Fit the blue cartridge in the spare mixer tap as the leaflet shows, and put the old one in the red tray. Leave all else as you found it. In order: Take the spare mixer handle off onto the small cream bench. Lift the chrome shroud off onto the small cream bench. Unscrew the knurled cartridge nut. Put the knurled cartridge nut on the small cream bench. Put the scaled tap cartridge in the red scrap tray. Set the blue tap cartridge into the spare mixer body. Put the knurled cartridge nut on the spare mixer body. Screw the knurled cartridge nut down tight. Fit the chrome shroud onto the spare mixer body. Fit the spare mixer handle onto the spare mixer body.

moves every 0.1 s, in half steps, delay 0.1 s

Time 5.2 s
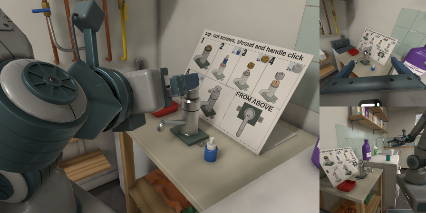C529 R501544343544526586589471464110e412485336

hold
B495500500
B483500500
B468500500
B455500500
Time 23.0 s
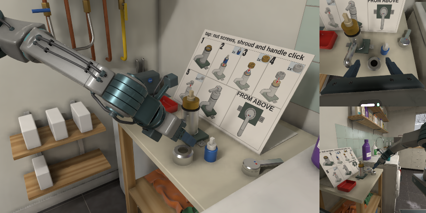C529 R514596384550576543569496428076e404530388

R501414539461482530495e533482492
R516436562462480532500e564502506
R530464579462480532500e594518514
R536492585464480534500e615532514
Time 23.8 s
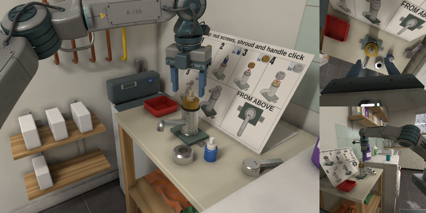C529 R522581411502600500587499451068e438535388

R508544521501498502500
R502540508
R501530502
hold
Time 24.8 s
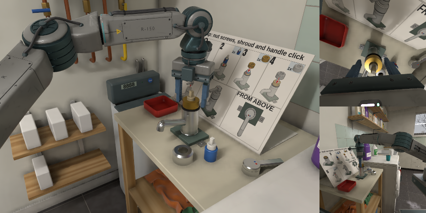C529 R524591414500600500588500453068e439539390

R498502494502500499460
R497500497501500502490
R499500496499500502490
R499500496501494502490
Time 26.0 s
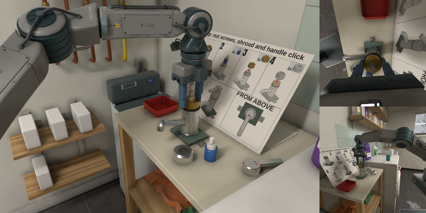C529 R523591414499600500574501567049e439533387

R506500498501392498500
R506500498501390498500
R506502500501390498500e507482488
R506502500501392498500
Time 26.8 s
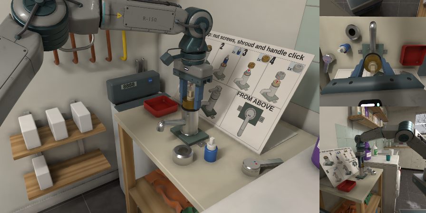C529 R523591412500600499431501573049e442525381

R504502507502390499500e509482483
R502502508502392499500e509484483
R502502508502392499500e511484480
R502500508502390499500e511484480
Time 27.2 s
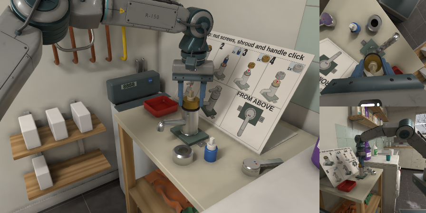C529 R524591412500600499400500491049e445520376

R500500508502390499500e511482480
R498500509502390499500e511482480
R497500509502390499500e511484480
R496500507502398501500e511484480
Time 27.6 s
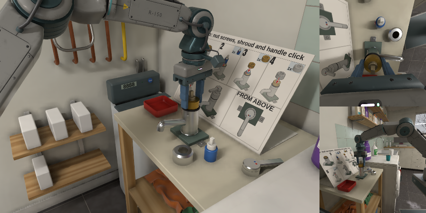C529 R524591412501600499430500429049e447517373

R494500508502436501500
R495500506502476501500
hold
hold
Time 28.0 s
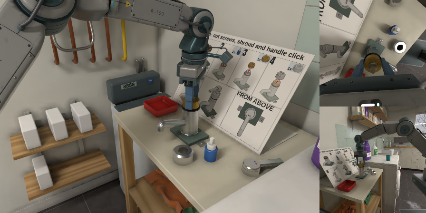C529 R525591413501600499462499408049e448515370

R500500500500500500500
hold
hold
hold
R500500500 B500500500
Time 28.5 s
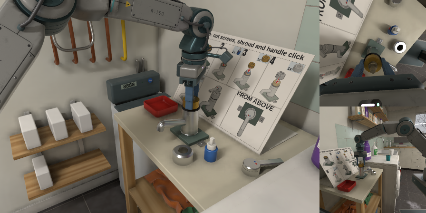C529 R525591413501600499462499407049e448515370

hold
hold
hold
R498500501500500500510
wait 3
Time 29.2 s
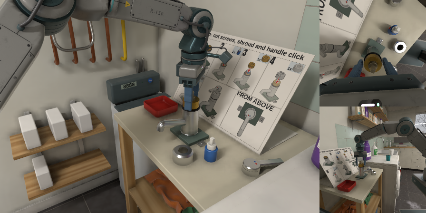C529 R524591413501600499462499407059e448515370

hold
R499500502502528501500
R497500503502572501500
R497502503500598500500
R498500501500606500500e484518524
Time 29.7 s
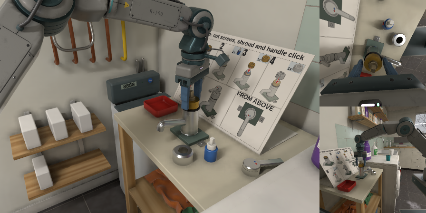C529 R524591413500600500433500426059e448516371

R500500500500608500500
R500500500501608502500
R500500500501608502500e489518520
R502500499500608500500
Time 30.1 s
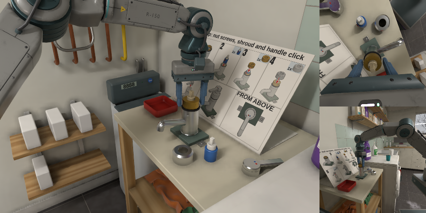C529 R524591413500600500400500496059e445519375

R500500500500606500500
R500500500501606502500e491520519
R500500500501608502500
R500500500500608500500
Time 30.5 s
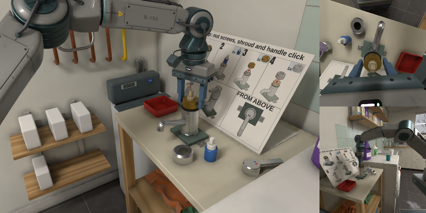C529 R524591413500600500428500569059e442523379

R499500498501608502500e493522517
R500500500501608502500
R502500501500606500500
R500500500500606500500e496522516
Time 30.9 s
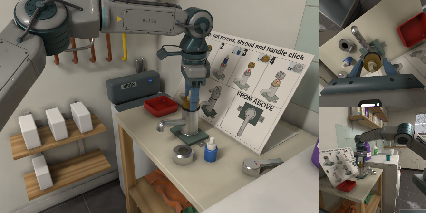C529 R524591413500600500499500600059e441528383

R499500498501608502500
R500502500501608502500
R501498498501608502500e498522513
R500500500501606502500
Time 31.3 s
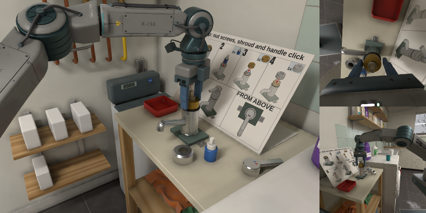C529 R524591413500600500571500570059e440532386

R501500502500606500500
R500500500500608500500e497520511
R500500500500608500500
R500502500501606502500e499522511
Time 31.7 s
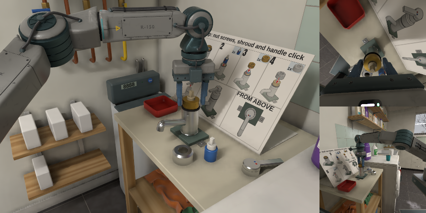C529 R524591414500600500599500488059e439537389

R501498498501580502500
R502500499500538500500
R500500500
R498500501500500500460
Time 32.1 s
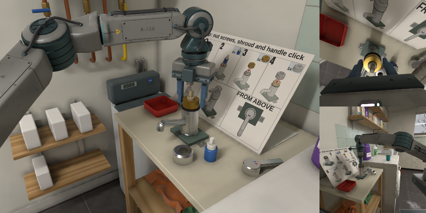C529 R524591413500600500588500453059e439539390

R500500500500498500460
R500500500500498500460
R500500500500500500490
R500500500500500500490
R500500500500472500490
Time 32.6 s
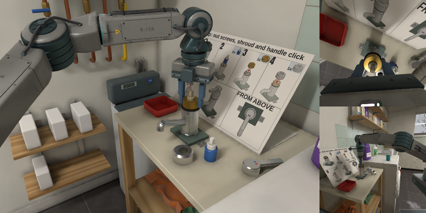C529 R524591413500600500588500453048e438539390

R500500500500428500500
R500500500500400500500e504486493
R500500500499394498500
R502500499499394498500
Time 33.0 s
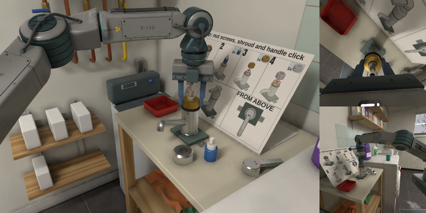C529 R524591413500600500600500506048e439536388

R502500499499392498500e503482491
R502500499501392498500
R502500499501392498500e501482489
R502500501501392498500
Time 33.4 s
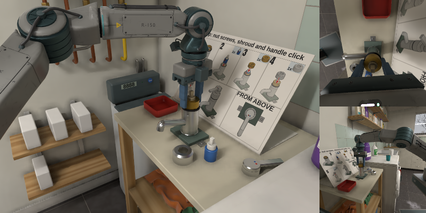C529 R523591413499600500565501576048e440532386

R502500501501394498500
R502500501501394498500e503480489
R502500501502392499500
R502500501502392499500
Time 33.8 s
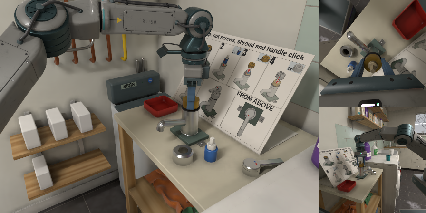C529 R523591413499600499502501600048e441529384

R503500503502392499500e506480484
R501500504502392499500
R501500504502392499500
R501500504502392499500e507480483
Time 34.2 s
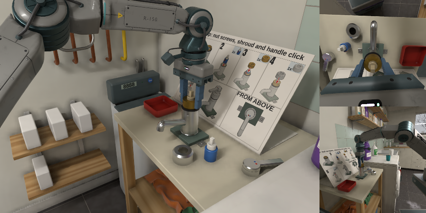C529 R524591413500600499429501571048e442524380

R501500504502392499500
R501500504502392499500e509482483
R501500504502392499500
R501500504502392499500
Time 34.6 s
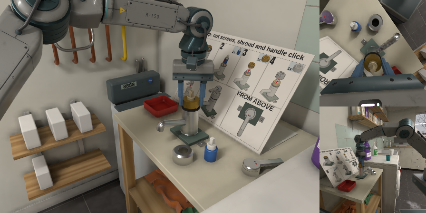C529 R524591413500600499401500488048e445519375

R499500504502392499500e511482480
R499500504502392499500
R499500504502394499500e511486482
R499500504502420501500
